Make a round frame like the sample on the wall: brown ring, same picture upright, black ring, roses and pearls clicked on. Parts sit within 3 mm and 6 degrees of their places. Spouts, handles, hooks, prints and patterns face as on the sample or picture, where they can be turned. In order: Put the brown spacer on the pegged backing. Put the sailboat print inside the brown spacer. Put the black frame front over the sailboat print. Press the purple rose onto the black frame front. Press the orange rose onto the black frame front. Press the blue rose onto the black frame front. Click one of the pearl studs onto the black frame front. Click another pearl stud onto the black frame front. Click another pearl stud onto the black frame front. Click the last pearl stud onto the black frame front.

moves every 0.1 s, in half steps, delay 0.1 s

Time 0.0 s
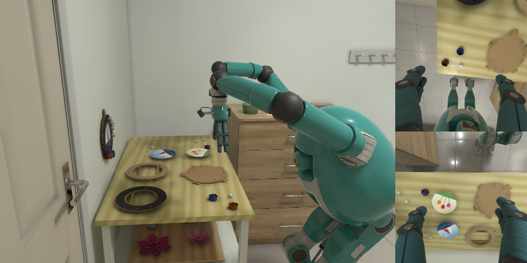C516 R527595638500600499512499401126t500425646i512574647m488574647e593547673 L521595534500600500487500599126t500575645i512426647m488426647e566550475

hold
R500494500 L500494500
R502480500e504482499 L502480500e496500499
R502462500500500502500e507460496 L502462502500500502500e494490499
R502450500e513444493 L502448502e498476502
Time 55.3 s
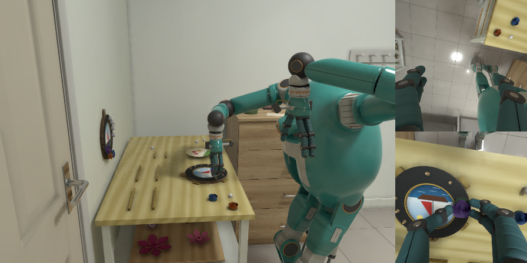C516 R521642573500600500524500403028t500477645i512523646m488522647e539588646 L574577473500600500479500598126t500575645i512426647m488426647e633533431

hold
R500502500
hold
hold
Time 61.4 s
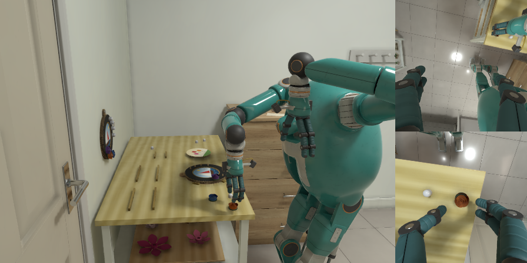C516 R535642514500600500524500403054t500464645i512535646m488535646e543585589 L574577473500600500479500598126t500575645i512426647m488426647e633533431

R498528500t500503500i500497500m500497500
R498530500t500505500i500496500m500496500
R500528500t500512498i500490499m500490499
R500524500t500503500i500497500m500498500
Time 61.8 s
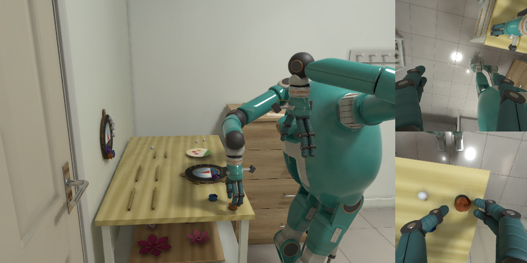C516 R535648515500600500524500403044t500469645i512531646m488530646e544588589 L574577473500600500479500598126t500575645i512426647m488426647e633533431

R500520500t500497501i500501501m500502501
R500518500i500504501
R500512500
Rm500501500
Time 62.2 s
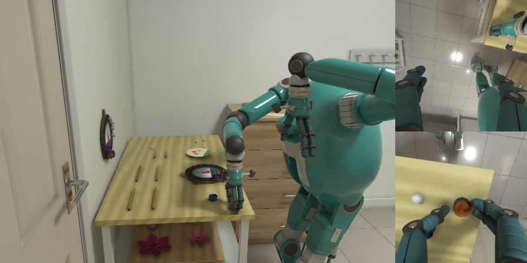C516 R535652515500600500524500403043t500470646i512529647m488530647e545590589 L574577473500600500479500598126t500575645i512426647m488426647e633533431

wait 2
Rt500505500i500495500m500494500
hold
Rt500506500i500495500
Rt500506500i500495500m500494500
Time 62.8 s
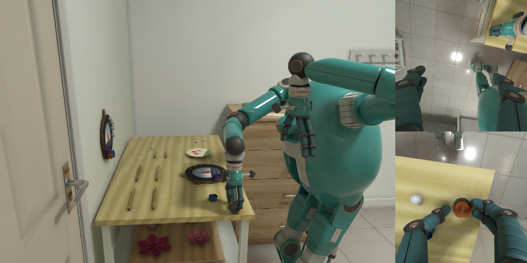C516 R535652515500600500524500403037t500472646i512527647m488527647e545590589 L574577473500600500479500598126t500575645i512426647m488426647e633533431

Rt500506500i500495500m500494500
Rt500501500i500499500m500494500
Rt500504499i500497499m500497499
Rt500509497i500494498m500494498
hold
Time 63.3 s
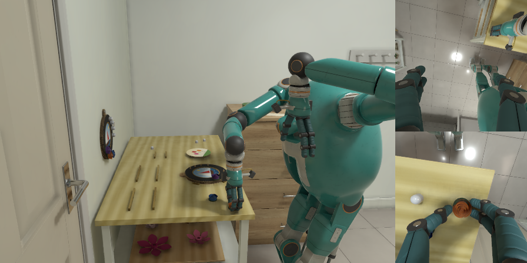C516 R535652515500600500524500403031t500475646i512524647m488523647e545590589 L574577473500600500479500598126t500575645i512426647m488426647e633533431

hold
Rt500509497i500493498m500493498
hold
Rt500509497
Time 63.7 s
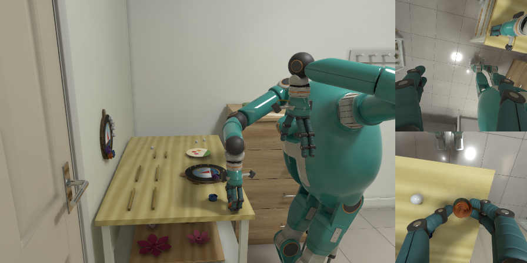C516 R535652515500600500524500403029t500477646i512523647m488523647e545590589 L574577473500600500479500598126t500575645i512426647m488426647e633533431

hold
Ri500492498m500492497
R500494500t500510497
R500482500
R500464502500504500500
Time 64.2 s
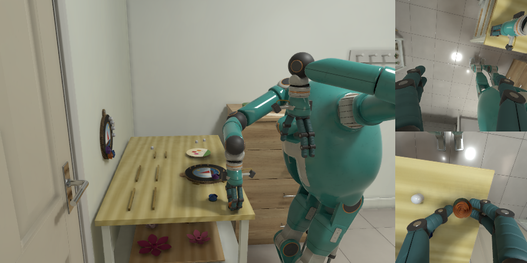C516 R535651515500600500524500403028t500477645i512523647m488522647e545590589 L574577473500600500479500598126t500575645i512426647m488426647e633533431

R500446506500508500500e486472508
R499442519500524500500t500511497
R497450538500548500500i500491498m500491498
R498470556500570500500
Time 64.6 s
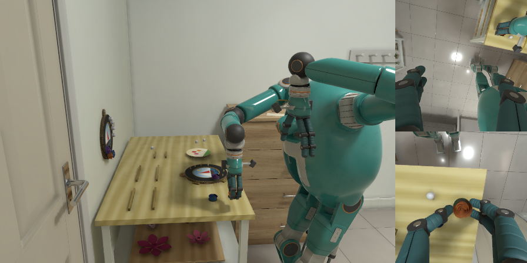C516 R535640518500600500511500401028t500477645i512523647m488522647e543586591 L574577473500600500479500598126t500575645i512426647m488426647e633533431

R497484567500582500500t500512496
R495494569500588500500e482512567
R496500571502592500500e481502569
R496500573502594500500e482492573
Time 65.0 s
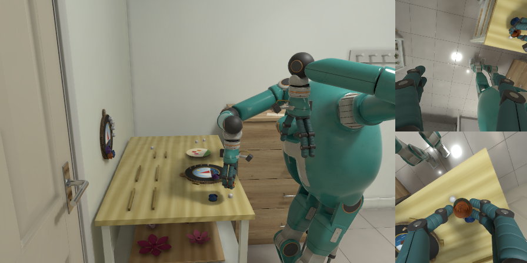C516 R534637532500600499452499412028t500477645i512523647m488522647e539589604 L574577473500600500479500598126t500575645i512426647m488426647e633533431

R496500573500594500500e490496573
R494500574500594500500e491490577
R496502573500592498500e496498573
R496500573500594498500e502504572
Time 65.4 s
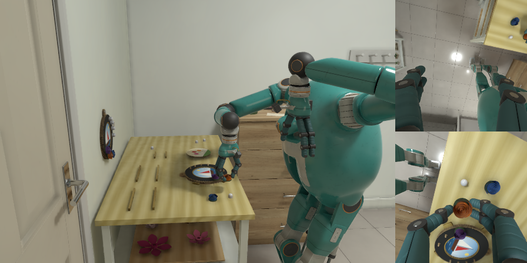C516 R533637548500600500407500464028t500478645i512523647m488522647e536587620 L574577473500600500479500598126t500575645i512426647m488426647e633533431

R496500571500592500500e502494572
R496500573500592500500e506494571
R498502573502594500500
R496502571502592500500
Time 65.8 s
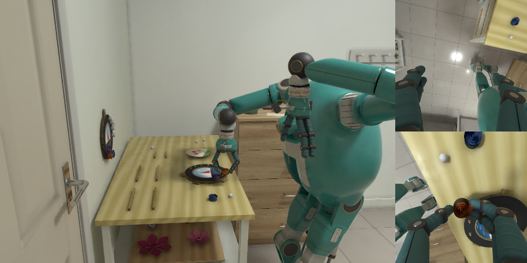C516 R532637564500600500405500531028t500478645i512523647m488522647e537587636 L574577473500600500479500598126t500575645i512426647m488426647e633533431

R497504567500588500500
R497512561500578500500
R496524550500566500500
R497530536500546500500
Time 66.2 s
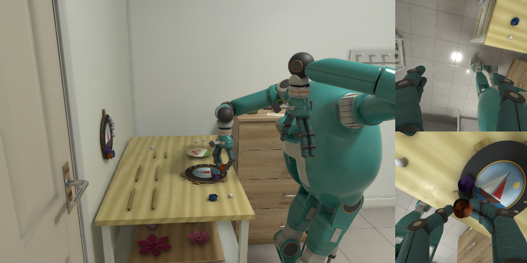C516 R531639578500600500441500581028t500478645i512523647m488523647e541591650 L574577473500600500479500598126t500575645i512426647m488426647e633533431

R498530517500522500500
R501524504
hold
R500502498
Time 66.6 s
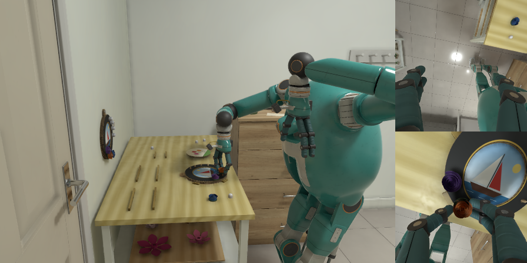C516 R531644581500600500454500589028t500478645i512523647m488523647e545594654 L574577473500600500479500598126t500575645i512426647m488426647e633533431

hold
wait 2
R500504498
R499508496
R500512498
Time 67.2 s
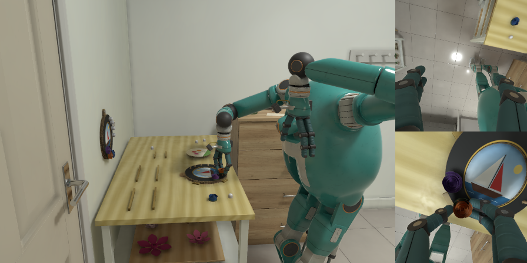C516 R531645581500600500454500589028t500478645i512523647m488523647e545594654 L574577473500600500479500598126t500575645i512426647m488426647e633533431

R500510498
R500506500
hold
hold
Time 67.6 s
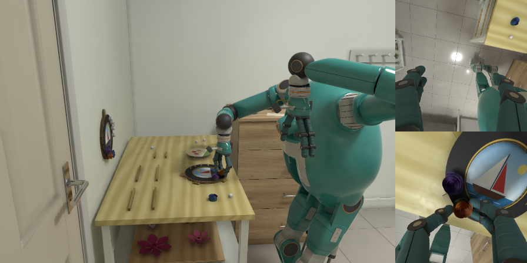C516 R531647580500600500454500589028t500477645i512523647m488523647e545595654 L574577473500600500479500598126t500575645i512426647m488426647e633533431

hold
R500504500t500517494i500486495m500486495
R500506500t500521492i500482494m500482494
R500512500
R500518500
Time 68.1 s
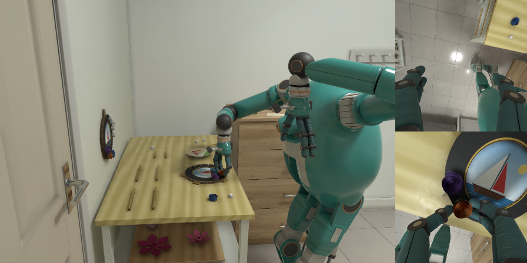C516 R531647580500600500454500589027t500478645i512522646m488522647e545596654 L574577473500600500479500598126t500575645i512426647m488426647e633533431

R498524500
R498524500
R500524500t500522491
hold
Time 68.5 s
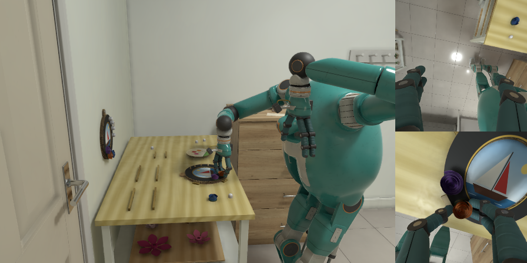C516 R531649580500600500454500589027t500478645i512522646m488522646e546596654 L574577473500600500479500598126t500575645i512426647m488426647e633533431

hold
hold
R498530500
R498534500
hold
